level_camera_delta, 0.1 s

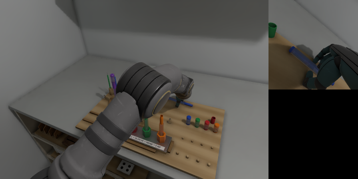R 164 543 607, -12 99 7, 55 1 84, 13, tips 14 21 90, 14 57 92, 5 37 62. Base. Camera 1354, -5 59 81, 100 9 0

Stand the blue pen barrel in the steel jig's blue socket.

R500501500500500500499i500499500m500500499 B500500500
